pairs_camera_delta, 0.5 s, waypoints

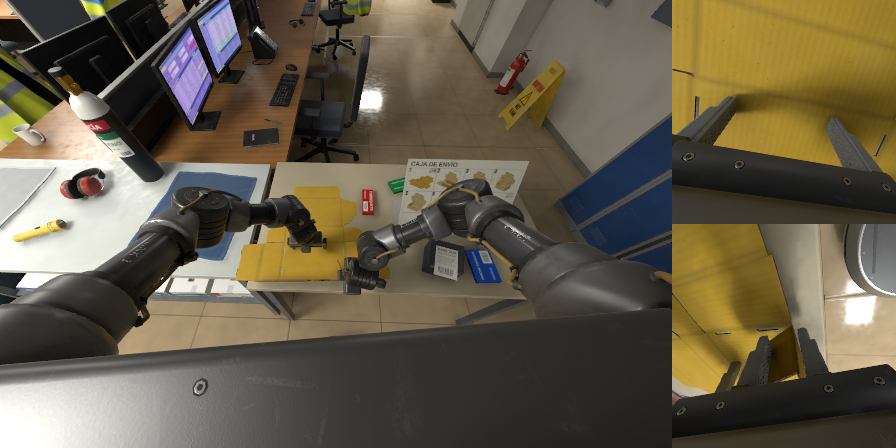R 35 187 802, -16 26 95, -5 96 -27, 33. L -105 88 892, 0 35 94, 100 -1 1, 110. Base. Head -4 57. Camera 814, 0 -54 -84

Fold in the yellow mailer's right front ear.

R: position x=-29 y=+6 z=-12 rotation rx=+0.7 ry=-0.2 rz=+0.0 grip=-24 | L: position x=+0 y=+7 z=+9 rotation rx=-0.4 ry=+0.2 rz=+0.0 | base forward=+0 left=+0 turn_left=+0.0
